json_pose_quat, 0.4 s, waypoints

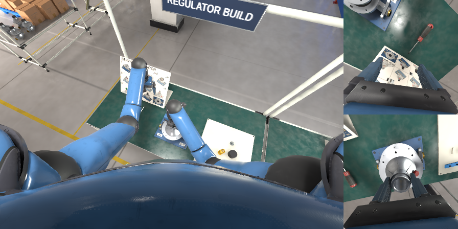R 402 -3 184, 0 0 -100, -45 -89 0, 52. L 613 176 235, 0 0 -100, 0 100 0, 94. Base. Camera 93 1 942, 45 1 -89, 2 -100 0
{"right": {"position": [0.402, -0.003, 0.184], "rotation": [0.000, 0.973, -0.232, 0.002], "gripper": 0.052}, "left": {"position": [0.613, 0.176, 0.235], "rotation": [0.000, 0.000, -1.000, 0.000], "gripper": 0.094}, "base": [0.000, 0.000, 0.000]}

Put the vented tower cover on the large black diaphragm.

{"right": {"position": [0.400, -0.002, 0.185], "rotation": [-0.003, 0.976, -0.219, -0.002], "gripper": 0.042}, "left": {"position": [0.613, 0.176, 0.236]}}
